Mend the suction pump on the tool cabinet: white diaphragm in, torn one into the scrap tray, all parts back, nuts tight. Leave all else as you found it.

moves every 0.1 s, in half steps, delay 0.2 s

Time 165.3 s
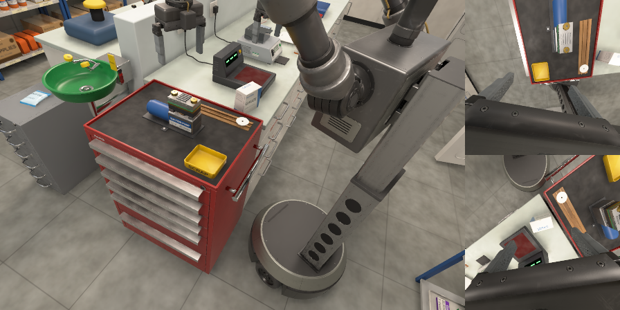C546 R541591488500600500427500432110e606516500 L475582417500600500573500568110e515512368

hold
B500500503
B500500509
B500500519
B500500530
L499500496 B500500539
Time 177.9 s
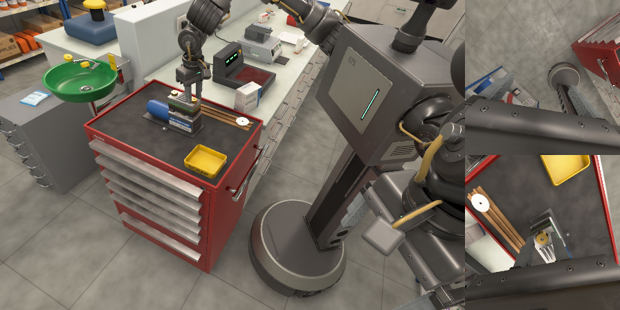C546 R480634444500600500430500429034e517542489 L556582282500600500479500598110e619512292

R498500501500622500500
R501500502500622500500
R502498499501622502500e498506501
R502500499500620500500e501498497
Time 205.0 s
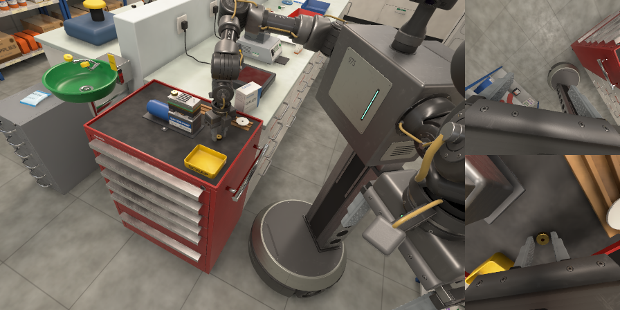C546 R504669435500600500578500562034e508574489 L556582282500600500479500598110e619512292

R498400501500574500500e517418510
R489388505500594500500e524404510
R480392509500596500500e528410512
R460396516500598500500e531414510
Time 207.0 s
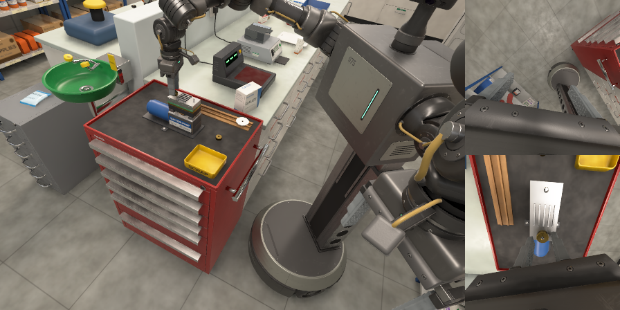C546 R461633453501600500484500401034e513553485 L556582282500600500479500598110e619512292

hold
R501500502500500500466
hold
R500500500
hold
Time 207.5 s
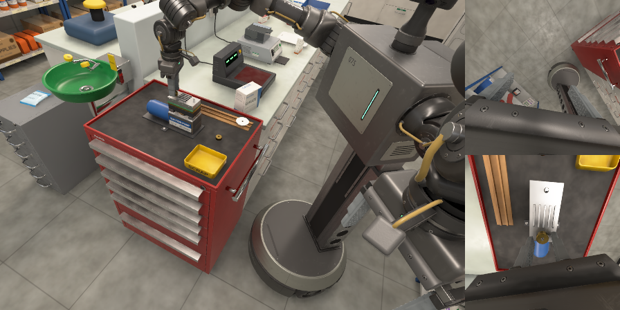C546 R461634453500600500485500401034e513553485 L556582282500600500479500598110e619512292

hold
hold
R500500500501472502500
R500500500501426502500e507480495
R500500500500390500500
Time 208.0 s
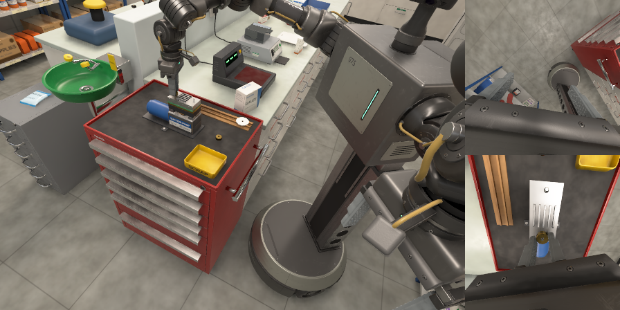C546 R461634453500600500485500401023e513553485 L556582282500600500479500598110e619512292

R500500500500378500500
R500500500500378500500e502494496
R500500500500376500500e499502498
R500500500500376500500e499502498
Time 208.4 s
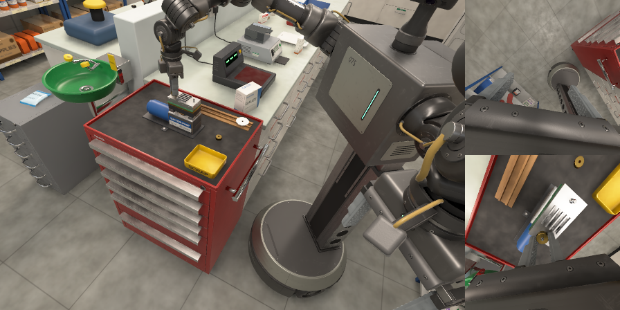C546 R461634453500600500558500419023e514549484 L556582282500600500479500598110e619512292

R500500500500376500500e499502498
R500500500500376500500e500500500
R500500500500376500500e500502500
R500500500500374500500e500502500
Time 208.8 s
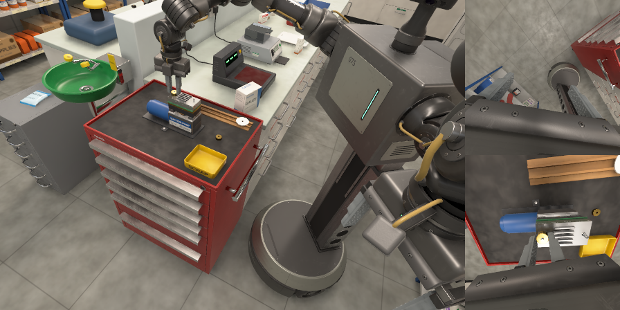C546 R461634453500600500600500493023e514549484 L556582282500600500479500598110e619512292

R500500500500376500500
R500500500500376500500e500498500
R498500501500378500500e498504501
R498500501500378500500e499504503
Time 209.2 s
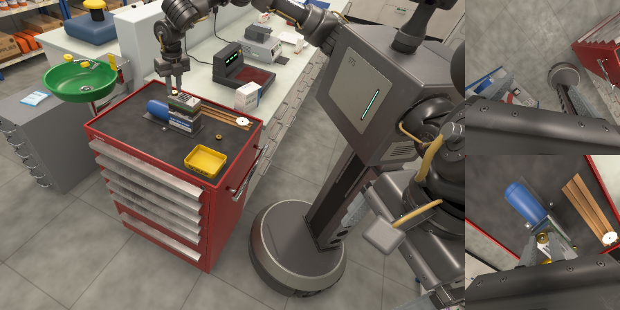C546 R461634453500600500568500573023e514549484 L556582282500600500479500598110e619512292

R500500500500376500500e501500502
R500502500500376500500e501500502
R500502500500376500500e501500502
R500502500500376500500e499502503
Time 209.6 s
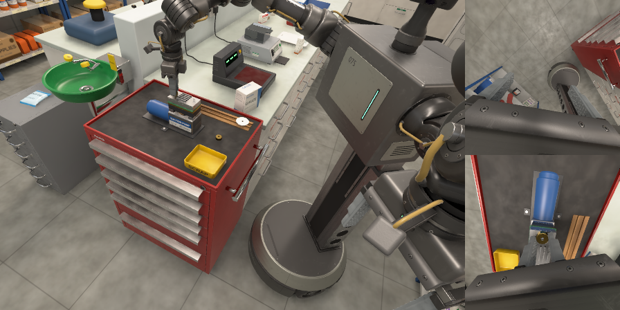C546 R461634453500600500487500599023e514549484 L556582282500600500479500598110e619512292

R500502500500376500500e499502503
R500502500500376500500e500498500
R500502500500376500500e500500500
R500502500500378500500e499502503
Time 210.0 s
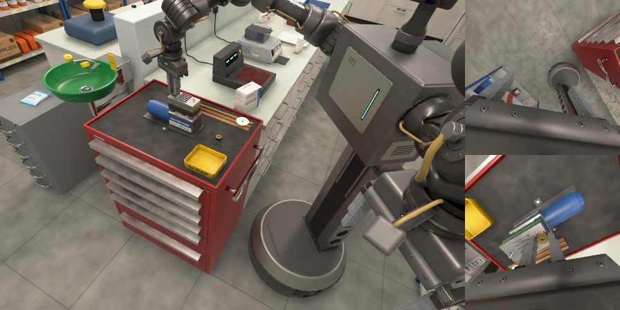C546 R461634453500600500421500562023e514549484 L556582282500600500479500598110e619512292

R500502500499376498500e500502500
R500502500499404498511
R500502500500448500500
hold
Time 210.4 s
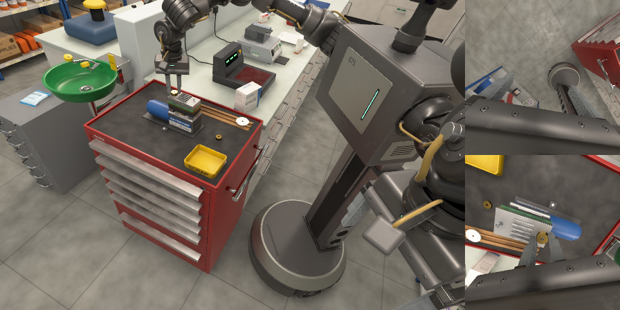C546 R461634453500600500402500479023e514549484 L556582282500600500479500598110e619512292

hold
R500500500500528500500
R500500500500572500500
R500500500500608500500
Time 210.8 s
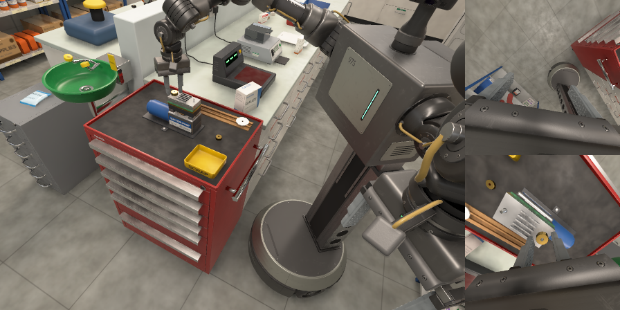C546 R461634453500600500409500458034e514549484 L556582282500600500479500598110e619512292

R498498501500622500500
R501500502500622500500e495514503
R501500502500622500500e498504501
R502500499500622500500e500500500
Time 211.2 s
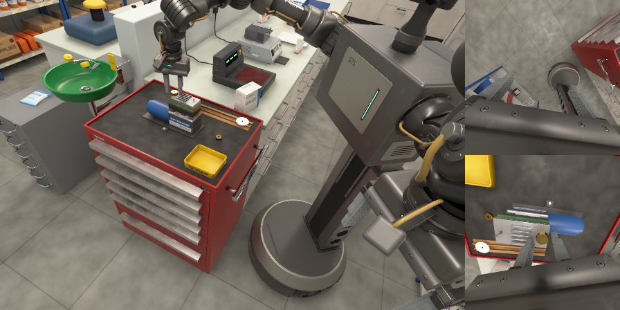C546 R461634453500600500405500531034e513553485 L556582282500600500479500598110e619512292

R502498499500622500500e500500500
R500500500500624500500e500500500
R500500500500622500500e500498500
R500500500500622500500e502496499
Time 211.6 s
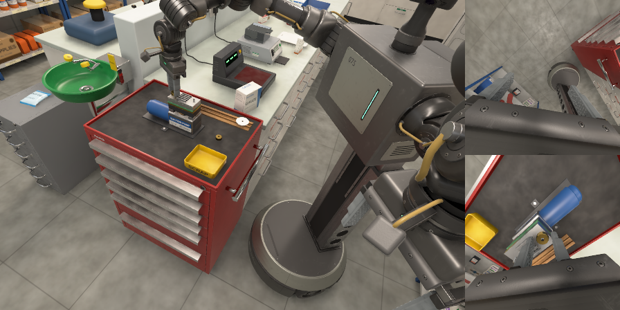C546 R461634453500600500453500588034e513553485 L556582282500600500479500598110e619512292

R500500500500622500500e500500500
R500500500500624500500e500502500
R500500500500622500500e500500500
R500500500500620500500e500500500
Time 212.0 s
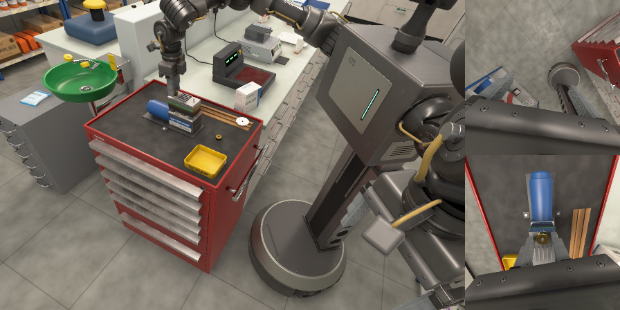C546 R461634453500600500548500588034e513553485 L556582282500600500479500598110e619512292

R500498500500622500500e499500498
R501500502500624500500e498502501
R501500502500622500500e500498500
R500500500500620500500e501498497
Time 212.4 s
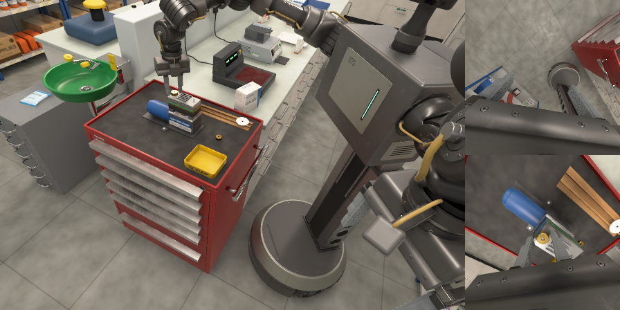C546 R461634453500600500598500520034e513553485 L556582282500600500479500598110e619512292

R500500500500622500500e499502498
R500500500500622500500e499502498
R500500500500622500500e500500500
R500500500500620500500e500500500
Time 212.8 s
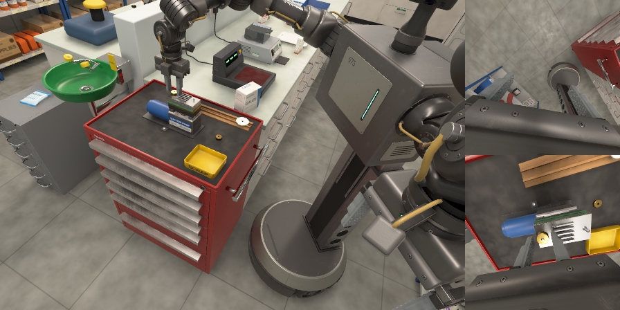C546 R461634453500600500585500447034e513553485 L556582282500600500479500598110e619512292

R502500499500624500500e500500500
R503500501500596500466
R501500502500550500500
hold
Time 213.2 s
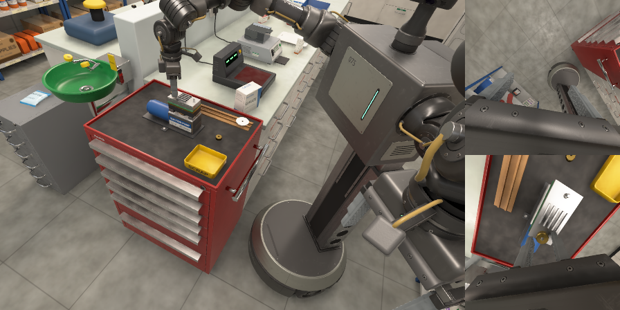C546 R461634453500600500504500400034e513553485 L556582282500600500479500598110e619512292

hold
R500500500500474500500
R500500500500428500500
R500500500500392500500e508476494
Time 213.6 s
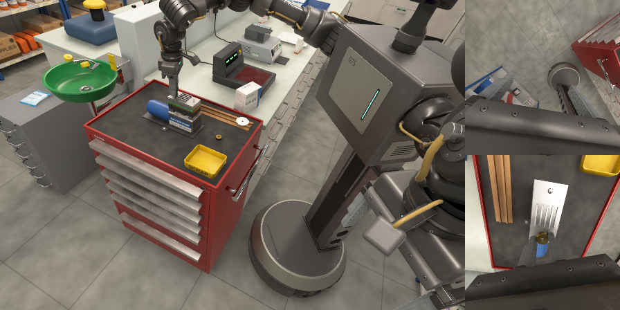C546 R461634453500600500493500400023e513553485 L556582282500600500479500598110e619512292

R500500500500378500500
R500500500500378500500
R500500500500378500500e501496497
R500500500500380500500e497504499
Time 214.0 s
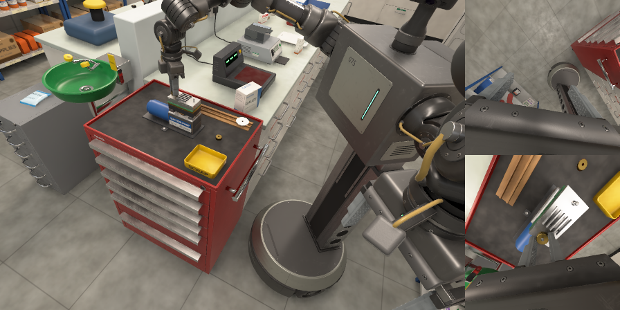C546 R461634453500600500554500416023e514550484 L556582282500600500479500598110e619512292

R500500500500378500500e497506499
R500500500500378500500
R500500500500378500500e499500498
R500500500500378500500e497504499
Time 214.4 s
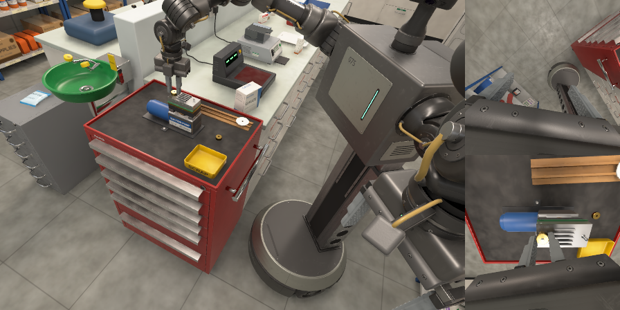C546 R461634453500600500600500499023e514549484 L556582282500600500479500598110e619512292

R500500500500380500500e497504499
R500500500500380500500e499498496
R500500500500378500500e499500498
R500500500500378500500e498504501
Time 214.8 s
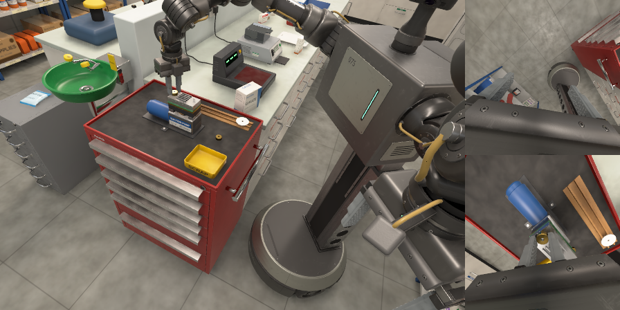C546 R461634453500600500565500576023e514549484 L556582282500600500479500598110e619512292

R500500500500376500500e499502498
R500500500500378500500e499502498
R500500500500378500500
R500500500500378500500e500500500
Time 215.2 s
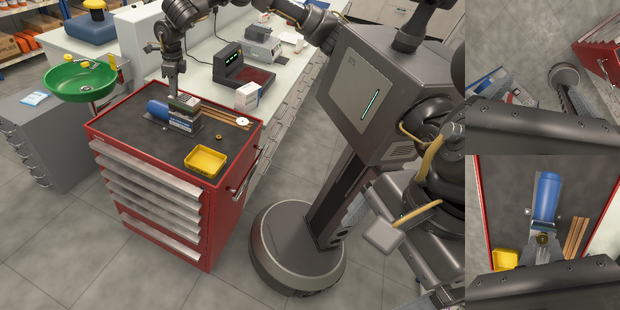C546 R461634453500600500495500600023e514549484 L556582282500600500479500598110e619512292

R500500500500378500500e498504501
R500500500500378500500e498504501
R500500500500376500500e500500500
R500502500500376500500e502498499
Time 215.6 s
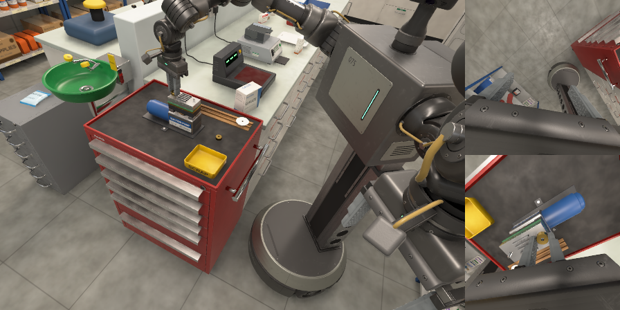C546 R461634453500600500415500552023e514549484 L556582282500600500479500598110e619512292

R500502500500380500500e500500500
R500502500500406500500
R500502500500450500500
hold
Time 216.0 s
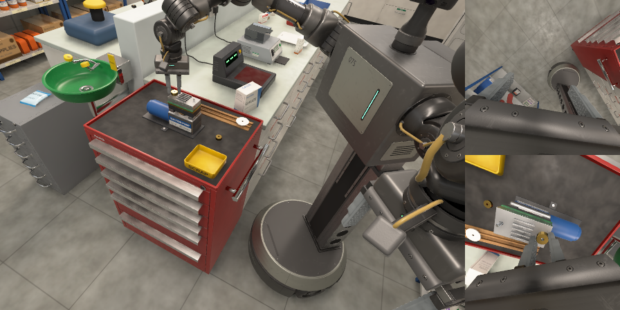C546 R461634453500600500405500469023e514549484 L557582282500600500479500598110e619512292

hold
hold
R500502500500500500511
hold
hold
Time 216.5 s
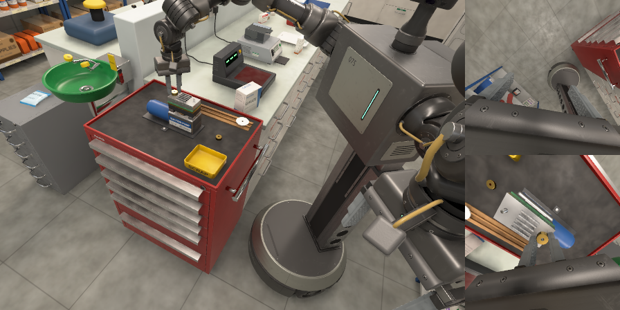C546 R461634453500600500410500457023e514548484 L556582282500600500479500598110e619512292

hold
R500498500500528500500
R500498500500574500500
R500500500500608500500
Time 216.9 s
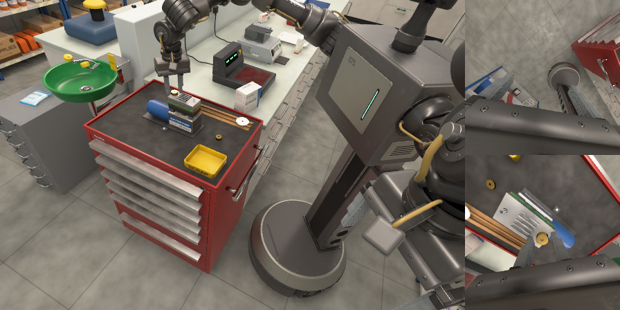C546 R461634453500600500409500458034e514549484 L556582282500600500479500598110e619512292

R498500501500620500500
R499500503500620500500e496516508
R501500502500622500500e501502504
R502500499500620500500e501498502
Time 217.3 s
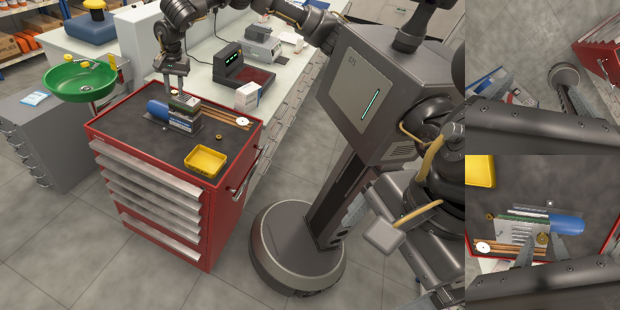C546 R461634453500600500405500532034e513553485 L556582282500600500479500598110e619512292

R502500499501620502500e501498502
R500500500501622502500e500500500
R498500501500622500500e502498499
R500498500500620500500e501498497
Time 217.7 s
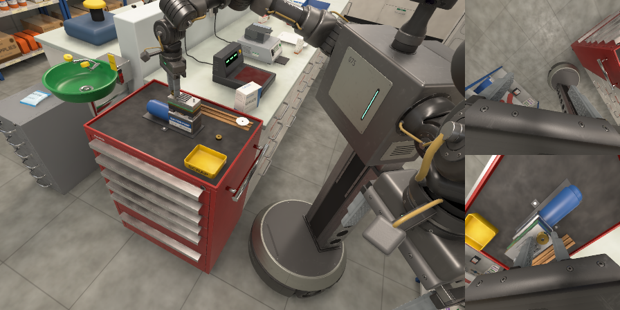C546 R461634453500600500453500588034e513553485 L556582282500600500479500598110e619512292

R500500500500622500500e500500500
R502500499500622500500e500500500
R500500500500622500500e500500500
R500500500500624500500e500500500
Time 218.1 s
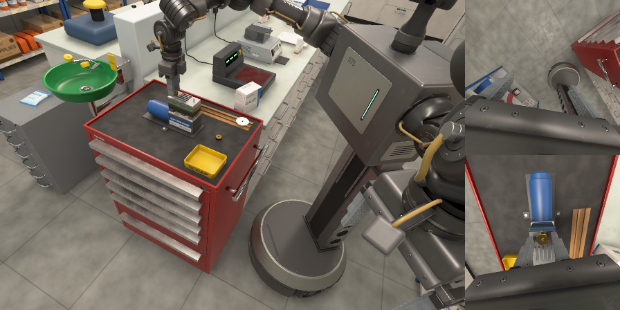C546 R461634453500600500547500588034e513553485 L556582282500600500479500598110e619512292

R500500500500620500500e500500500
R500500500500620500500e500500500
R500498500500622500500e501500502
R501500502500622500500e500500500
